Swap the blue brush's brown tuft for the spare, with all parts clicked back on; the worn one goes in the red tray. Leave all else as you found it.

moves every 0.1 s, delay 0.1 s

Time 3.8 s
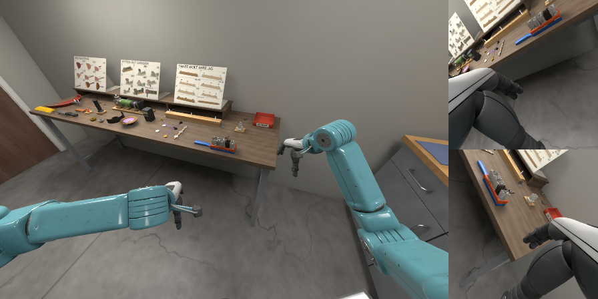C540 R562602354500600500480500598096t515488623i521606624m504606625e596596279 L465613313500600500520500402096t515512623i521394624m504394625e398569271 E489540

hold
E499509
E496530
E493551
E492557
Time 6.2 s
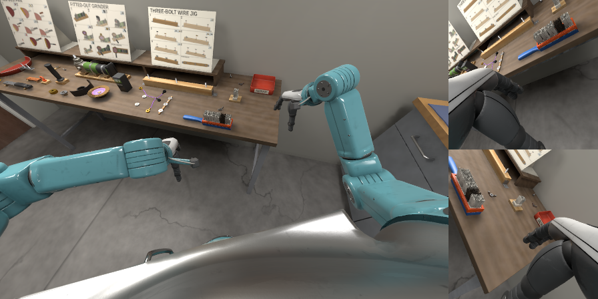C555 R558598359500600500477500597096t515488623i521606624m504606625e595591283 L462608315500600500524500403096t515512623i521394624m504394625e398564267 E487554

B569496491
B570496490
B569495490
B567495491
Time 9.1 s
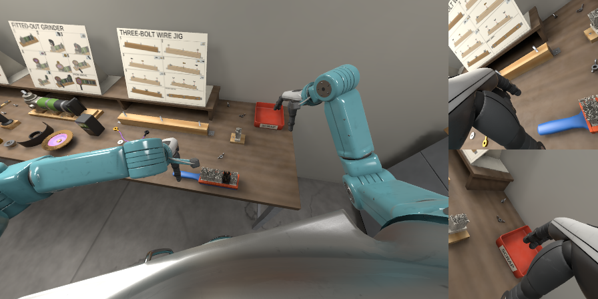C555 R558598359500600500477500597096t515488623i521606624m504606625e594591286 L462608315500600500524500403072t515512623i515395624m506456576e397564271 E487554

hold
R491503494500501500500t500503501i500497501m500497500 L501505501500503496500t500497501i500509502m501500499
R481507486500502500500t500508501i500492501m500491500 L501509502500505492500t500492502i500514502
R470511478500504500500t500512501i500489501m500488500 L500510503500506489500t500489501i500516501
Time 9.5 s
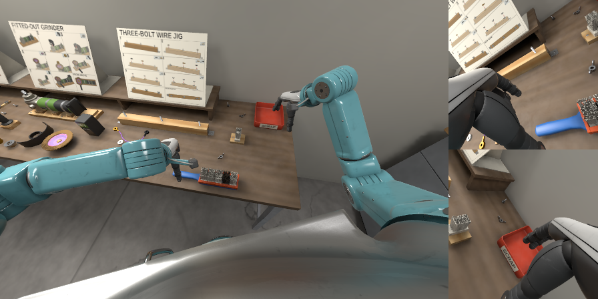C555 R555598358500600500478500597096t515489623i521604625m504605625e594592285 L462610315503600500521499402068t515511623i515400625m506456575e396564270 E487554

R462513473500506500500t500506500i500495500m500490500 L501509503501507488500t500488501i500512500
R458515470500508500500t500504500i500496500m500495500 L501510502501507488500t500490500i500511500
R457516469500509500500t500504500i500497500m500499500 L501509502501507488500t500490500i500511500
R457516469500509500500t500514501i500490501m500496500 L501509502500507488500t500490500i500505500
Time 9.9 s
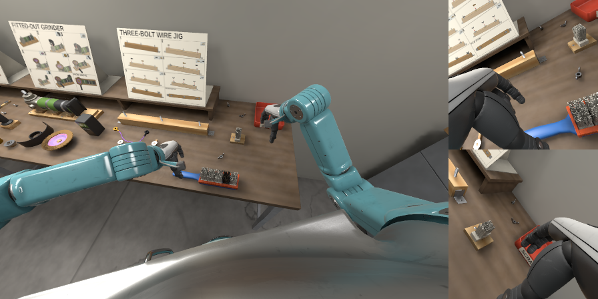C555 R540604346500600500487500599080t515499624i521595626m504594625e587598282 L463614316520598500511497401046t515497625i515416626m507456574e390566263 E487554

R457515470499509500500t500502500i500499500m500499500 L501509503500507488500t500490500i500504500
R457515470499509500500i500501500 L500509503500506488500t499500500i500501500
R457515469500509500500 L500508502500506488500t500493499i501513498m500500499
R458516469500509500500 L501509502501507488500t500501500i500501500m499500500
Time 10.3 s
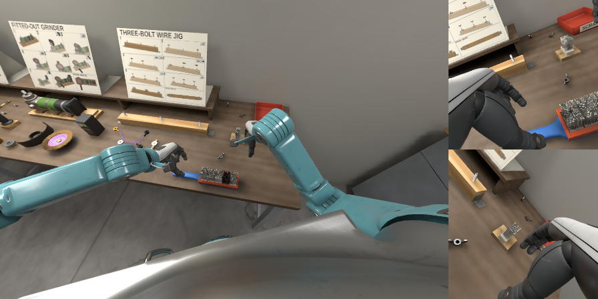C555 R522610333500600500500500600074t515503625i521592626m504592625e574604277 L464617317536593497501496400035t515489625i515422626m507456574e385567256 E487554

R458516469500508500500 L501509503501507488500t500497499
R458515470500507500500 L501510503500507488500t500498500
R459515471500507500500 L501510503500507489500t500497500
R465513475499505500500e473502489 L502511503501507489500e498496500
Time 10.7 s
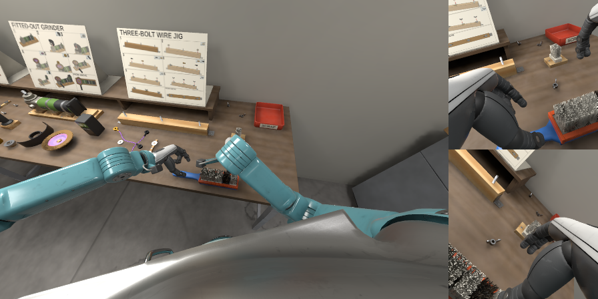C555 R505617321500600501512499599075t515502624i521592626m504592625e559608270 L466621318550586493490498401031t515485624i515423626m506456574e383567251 E487554

R474509481499503500500 L502510503501506489500
R486505490500502500500 L501507503
hold
hold
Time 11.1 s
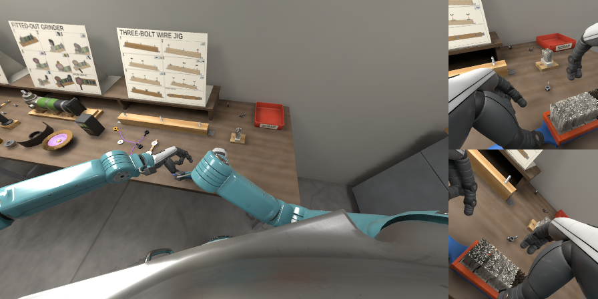C555 R496620314501600500517500599075t515502624i521592626m504592625e551608266 L467624319559580490483500401030t515484625i515423626m506456574e383566252 E487554

R500500500
hold
R500504500i500501500 L504502499t500498500i500503500
R500511500t500507500i500497500m500497500 L511505497500500499500t500491499i500509499m501500498
R501520500t500502500i500500499m500498500 L514514497t500497500i500503500m501500500
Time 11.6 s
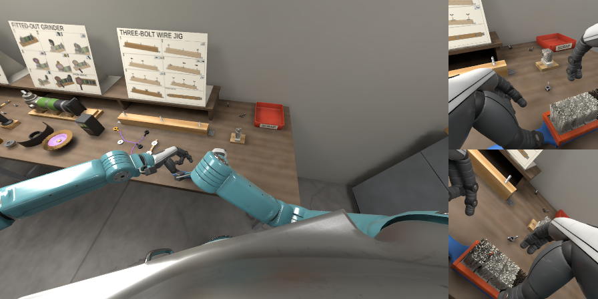C555 R496621314500600500517500599075t515502624i521592626m504592625e551608266 L467624319559580490484500401029t515484625i515423626m506456574e383567252 E487554

R501527499t500505500i500498500m500498500 L510526498t499500500i500499500
R500529500t500498500i500499500 L504532499t500503500m500500501
R500525500 L501531499
R500519500500500501500 L500524500
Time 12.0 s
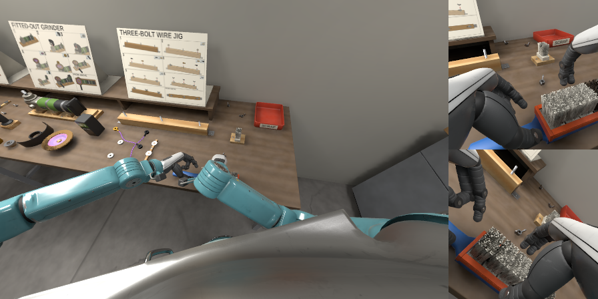C555 R496631314501600500517500599069t515506624i521591626m504590625e554610262 L471633318560579490483500401025t515481624i515426625m507456574e387573253 E487554

R500512499 L500515500
R500507500t500505500i500496500m500495500 L500507500t500495500i500505500
Rt500505500 L500504500
R500502500i500496500m500495500 Lt500495500i500505500
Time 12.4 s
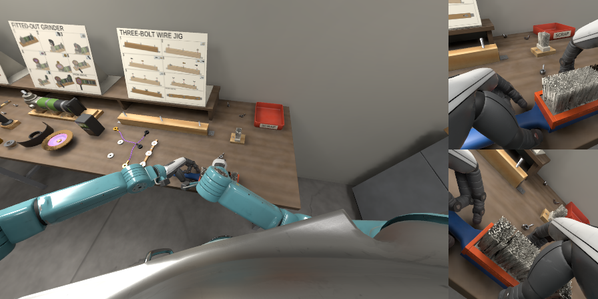C555 R496636314500600500517500599069t515505624i521589626m504589625e556610261 L471640318560579490483500401025t515481624i515426625m506456574e389576253 E487554

Rt500504500i500496500m500495500 Lt500496500i500505500
Rt500504500i500496500m500495500 Lt500497500i500505500
Rt500504500i500496500m500495500 Lt500497500i500505500
Rt500504500i500495500m500500499 Lt500496500i500505500
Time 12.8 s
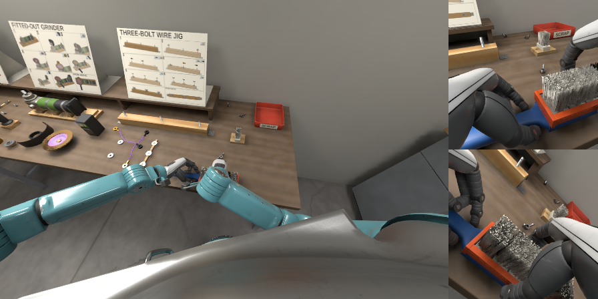C555 R496637314500600500517500599058t515510624i521584626m504583625e556610260 L471641318560579490483500401016t515475624i516432626m506456574e389576253 E487554

Rt500499500i500495500m500501500 L500501500t500499500i500503500
Rt500506500m500497500 L500504500t501486496i502515495m500500499
R500499500t501524496i500486498m500491499 L500507500t503470489i505529487m500500497
R500498500t503540490i499476495m500486497 L500508499t504459481i507539479
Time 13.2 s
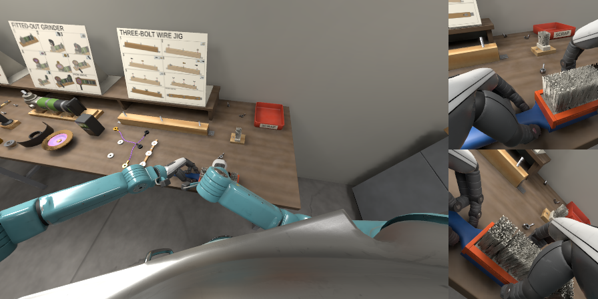C555 R496637314500600500517500599056t515511625i521581626m504582625e556610260 L471641318560579490483500401013t516474624i516436626m506456574e389576253 E487554

R500496500t504544486i499472493m500485496 L499510499i507537480m500500497
R500493501t504544485i499470492m500482495 Lt504459481i508537480m500500497
R500490501i500469492 Li507538479m500500497
R500490501e499499506 Lm500500497
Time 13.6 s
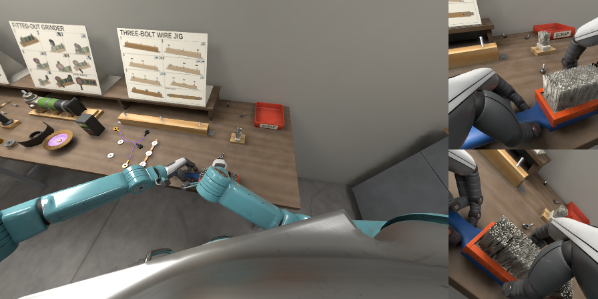C555 R496636314500600500517500599051t516514624i521581625m504581625e556610261 L471642319561579490483501401011t517473624i516437625m507456570e390576253 E487554

R500492501m501482496
R500495501 Lm500500497
hold
Lm500500497
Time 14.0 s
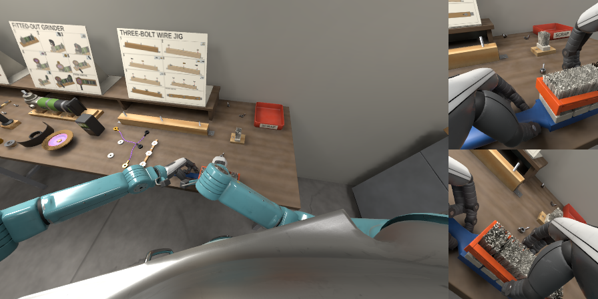C555 R496632314500600500517500599051t516514624i523580625m504580625e555610263 L471642319561579490483501401011t517473624i516437625m507456567e390576254 E487554

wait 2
Lm500499498
R500498501
R500488501
R501475501
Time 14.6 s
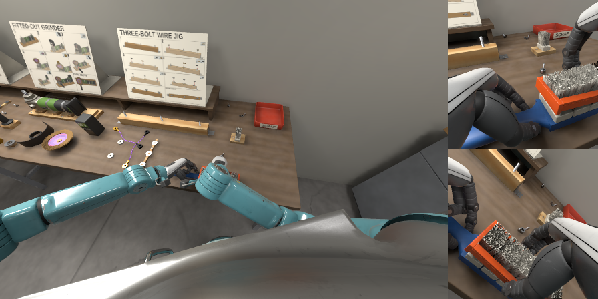C555 R496632314500600500517500599051t516514624i523580625m504580625e555610263 L471642319561579490483501401011t517473624i516437625m507455563e390576254 E487554

R503465503
R508462506e487496509
R520472514500500499500e497497508
R533486523500500497500
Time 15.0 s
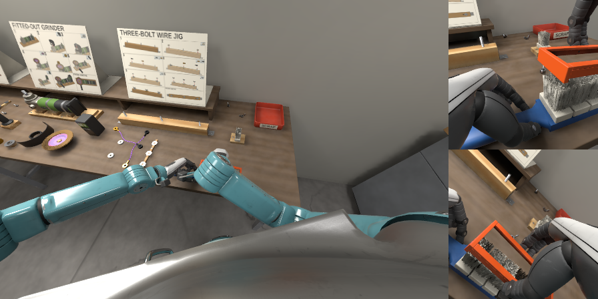C555 R497619315499600500517500599051t516514624i523580625m504580625e551609266 L471642319561579490483501401012t517473624i516437625m507455562e390576254 E487554

R543497529499500495500
R546502531499500494500
R543511530500501494500
R537523526501501495500
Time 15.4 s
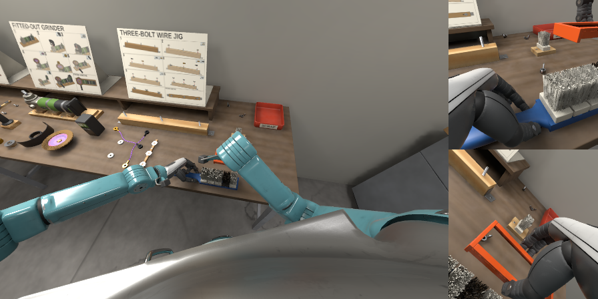C555 R513616325505600499517500599051t516514624i523580625m504580625e559608270 L471642319561579490483501401012t517473624i516437625m507455562e390576254 E487554

R524539516500500496500
R512549508500500498500e520502485
R503545503
R500535501
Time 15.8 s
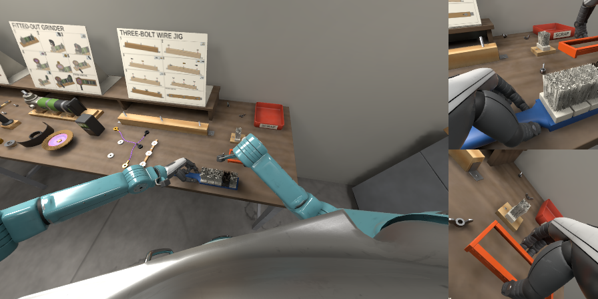C555 R524630333511599499517499599051t516514624i523580625m504580625e569608267 L471642319561579490483501401012t517473624i516437625m507455562e390576254 E487554

R499522500
R500512500t503534491i498477495m500486497
R500505501t501512498i499492499m500495499
R500503501t500499500i500501500m500501500
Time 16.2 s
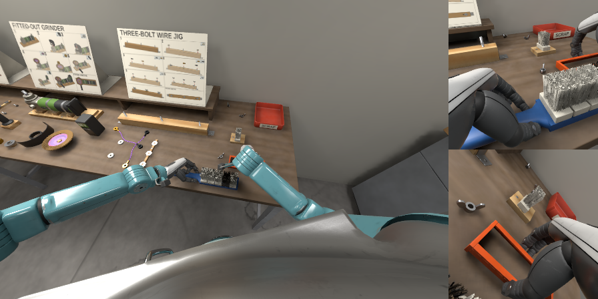C555 R525640333511599500517499598051t516514624i522580625m504580625e571609264 L471642319561579490483501401012t517473624i516437625m507455562e390576254 E487554

Rt500499500
Rt500499500i501502500m500502500
Rt500499500i500502500m500503500
Rt500495500i500506500m500506500
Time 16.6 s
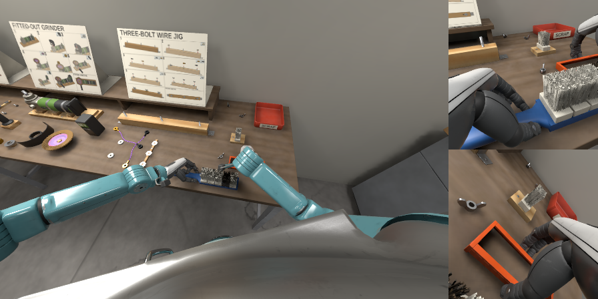C555 R525641333511599500517498598057t516510624i523582625m504582625e571609264 L471642319561579490483501401012t517473624i516437625m507455562e390576254 E487554

Rt500491500i499509500m500509500
Rt500494500i499507500m500506500
R500494501t500498500i499502500m500501500
R500485501i499498500
